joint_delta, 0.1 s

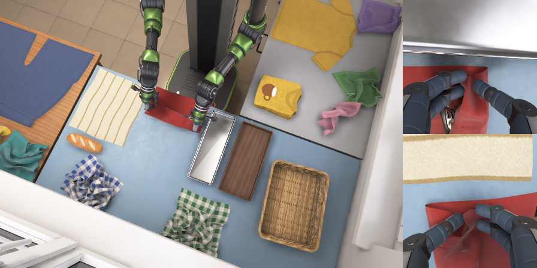R joints -21 -11 107 -15 -58 -156, 441 -112 23, 0 0 -100, -100 -1 0, 15, tips 0 -16 144, 12 15 146, -12 15 146. L joints -15 -14 106 -18 -43 -157, 469 145 21, 19 0 -98, 98 0 19, 8, tips 0 12 143, 12 -13 145, -12 -13 145. Torso joints 655. Base. Camera 784 273 1268, -22 -7 -97, -36 93 1

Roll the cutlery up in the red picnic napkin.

R500500500500500500496t500502501i500497501m500497501 L497496502497501504495t500498500i500502500m500502500
